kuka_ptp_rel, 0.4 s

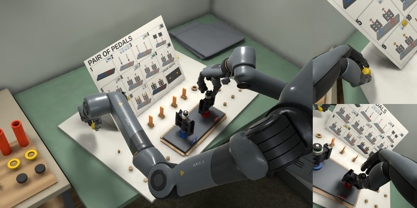R joints 1 21 -37 134 -7 -93 43, 445 -113 159, -1 1 -100, 100 -3 -1, 23, tips 17 27 124, 25 66 125, 6 66 125, -13 41 67. L joints 34 31 -27 74 38 -57 7, 701 235 78, -1 0 -100, -95 30 1, 17, tips 16 -29 124, 25 -62 125, 6 -62 125, -14 -43 56. Torso joints 719. Base. Camera -34 740 1045, 46 -54 -71, -76 -66 0

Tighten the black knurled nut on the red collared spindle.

R: PTP_REL {A1 2.52, A2 12.63, A3 11.68, A4 1.27, A5 41.03, A6 11.64, A7 -37.09}
R: GRIP(22.9)
L: GRIP(2.1)
